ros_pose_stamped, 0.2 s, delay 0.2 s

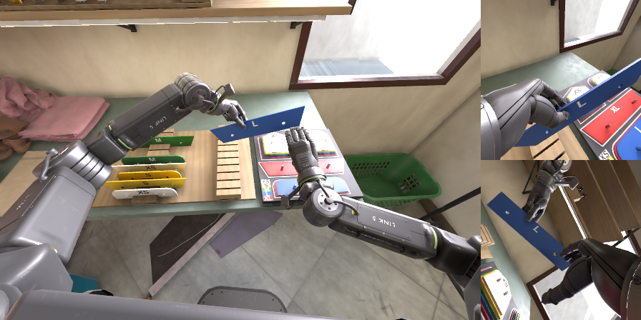R 515 -120 183, 86 -8 -50, 49 41 77, 72, tips 13 -3 105, 18 81 105, 3 81 105, -11 82 102, -23 83 88. L 592 30 188, -19 -58 -79, -98 9 17, 0, tips 13 -33 104, 20 -44 105, 4 -44 105, -8 -35 47, -19 -35 43. Base. Head 4 51. Camera 130 6 582, 63 5 -78, 8 -100 0
right_pose: {position: {x: 0.5146, y: -0.1205, z: 0.1833}, orientation: {x: 0.489, y: 0.714, z: 0.242, w: 0.439}}
right_gripper: {position: 0.0718}
right_thumb: {thumb_x: 0.0127, thumb_y: -0.0030, thumb_z: 0.1045}
right_index: {index_x: 0.0179, index_y: 0.0814, index_z: 0.1054}
right_middle: {middle_x: 0.0031, middle_y: 0.0813, middle_z: 0.1051}
right_ring: {ring_x: -0.0106, ring_y: 0.0819, ring_z: 0.1024}
right_little: {little_x: -0.0230, little_y: 0.0827, little_z: 0.0885}
left_pose: {position: {x: 0.5922, y: 0.0302, z: 0.1877}, orientation: {x: 0.658, y: -0.680, z: 0.152, w: 0.285}}
left_gripper: {position: 0.0000}
left_thumb: {thumb_x: 0.0127, thumb_y: -0.0327, thumb_z: 0.1037}
left_index: {index_x: 0.0197, index_y: -0.0442, index_z: 0.1048}
left_middle: {middle_x: 0.0044, middle_y: -0.0439, middle_z: 0.1046}
left_ring: {ring_x: -0.0083, ring_y: -0.0351, ring_z: 0.0474}
left_little: {little_x: -0.0186, little_y: -0.0354, little_z: 0.0426}
base: {forward: 0.0000, left: 0.0000, turn_left: 0.000}
head: {pan: 0.076, tilt: 0.890}

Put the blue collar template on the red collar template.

right_pose: {position: {x: 0.5283, y: -0.1010, z: 0.2057}, orientation: {x: 0.426, y: 0.671, z: 0.282, w: 0.537}}
right_middle: {middle_x: 0.0032, middle_y: 0.0815, middle_z: 0.1051}
right_ring: {ring_x: -0.0106, ring_y: 0.0820, ring_z: 0.1024}
left_pose: {position: {x: 0.5897, y: -0.0530, z: 0.1900}, orientation: {x: 0.631, y: -0.681, z: 0.169, w: 0.331}}
left_thumb: {thumb_x: 0.0150, thumb_y: -0.0514, thumb_z: 0.0956}
left_index: {index_x: 0.0173, index_y: -0.0343, index_z: 0.1001}
left_middle: {middle_x: 0.0043, middle_y: -0.0356, middle_z: 0.1004}
left_ring: {ring_x: -0.0083, ring_y: -0.0352, ring_z: 0.0473}
left_little: {little_x: -0.0183, little_y: -0.0354, little_z: 0.0424}
base: {forward: 0.0000, left: -0.0001, turn_left: 0.000}
head: {pan: 0.078, tilt: 0.890}
